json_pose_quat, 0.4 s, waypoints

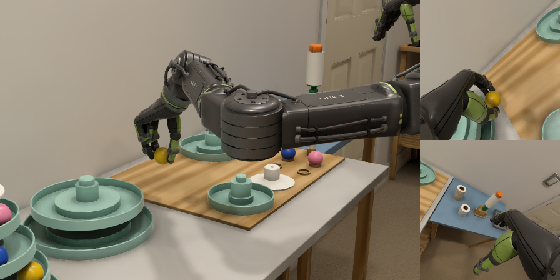R 477 -317 294, 0 0 -100, 100 0 0, 96, tips 15 -12 123, 21 106 124, 4 106 125, -13 107 122, -28 104 102. L 540 406 110, -1 0 -100, -99 -14 1, 31, tips 15 -22 124, 24 -69 125, 6 -68 125, -11 -42 56, -22 -42 51. Base. Camera -483 1141 543, 73 -62 -30, -65 -76 1
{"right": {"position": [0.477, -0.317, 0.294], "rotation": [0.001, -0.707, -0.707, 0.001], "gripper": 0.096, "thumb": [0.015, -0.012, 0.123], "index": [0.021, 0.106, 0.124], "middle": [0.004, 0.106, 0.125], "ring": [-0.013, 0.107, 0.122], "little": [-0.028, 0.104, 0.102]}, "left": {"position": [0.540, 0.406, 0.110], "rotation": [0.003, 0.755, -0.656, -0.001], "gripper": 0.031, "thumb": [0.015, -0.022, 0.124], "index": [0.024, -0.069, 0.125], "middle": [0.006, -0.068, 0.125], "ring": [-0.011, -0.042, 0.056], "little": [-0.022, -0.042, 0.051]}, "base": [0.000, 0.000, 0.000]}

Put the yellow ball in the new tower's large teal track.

{"right": {"position": [0.477, -0.316, 0.294]}, "left": {"position": [0.527, 0.501, 0.109], "rotation": [0.002, 0.755, -0.656, 0.001], "gripper": 0.017, "thumb": [0.016, -0.037, 0.121], "index": [0.023, -0.062, 0.123], "middle": [0.006, -0.061, 0.123], "little": [-0.021, -0.041, 0.051]}}
